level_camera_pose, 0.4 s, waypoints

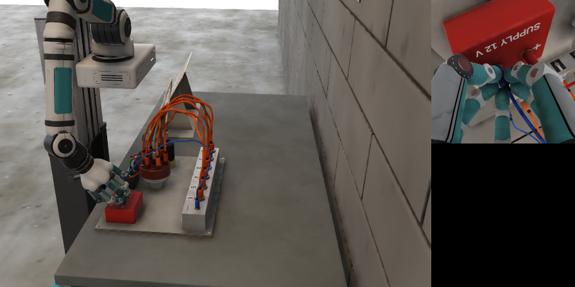R -280 751 1229, 55 80 25, 78 -60 19, 16, tips 0 -16 143, 13 -3 146, 11 12 143, -10 12 143, -14 -3 145. Base. Camera 832, 0 42 91, 100 0 0
R430688557555580525578440519016t500500500i500500500m500500500r500500500l500500500 B500500500

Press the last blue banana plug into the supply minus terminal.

R423679554555580525578440519023t500497503i507497500m502504502r498504502l494497501
